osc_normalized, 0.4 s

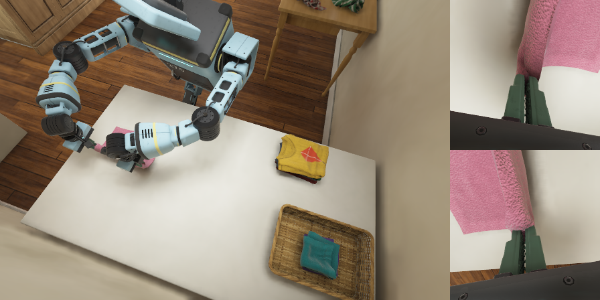R 610 -177 105, -16 -1 -99, 98 13 -16, 4. L 583 55 106, -14 -2 -99, -98 -12 14, 4. Base. Camera 776 510 969, -43 -17 -88, -45 89 5

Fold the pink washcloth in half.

[0.099, 0.015, -0.093, 0.000, 0.000, 0.000, 0.97, 0.099, 0.011, -0.091, -0.001, 0.020, 0.001, 0.91, 0.000, 0.000, 0.000]
